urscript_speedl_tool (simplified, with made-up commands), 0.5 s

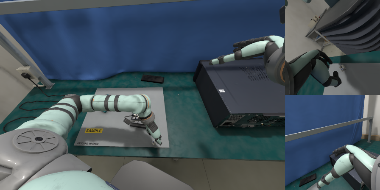R 199 154 246, -45 56 70, 83 -4 56, 81, tips 13 -10 103, 18 89 104, 3 90 105. L 19 534 167, 0 100 1, -66 -1 75, 17, tips 14 -19 90, 14 -60 92, 5 -37 62. Base. Camera 594, -5 77 63, 100 6 0

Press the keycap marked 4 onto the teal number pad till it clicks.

right: speedl(in_tool([0.000, 0.000, -0.001, 0.00, 0.00, 0.00]), a=5)
right: rq_move(0)
right: set_thumb([0.000, 0.000, 0.000])
right: set_index([0.000, 0.000, 0.000])
right: set_middle([0.000, 0.000, 0.000])
left: speedl(in_tool([-0.001, -0.016, 0.027, 0.00, 0.00, 0.15]), a=5)
left: rq_move(200)
left: set_thumb([0.000, 0.000, 0.000])
left: set_index([0.000, 0.000, 0.000])
left: set_middle([0.000, 0.000, 0.000])
set_base([0.000, 0.000, 0.000])
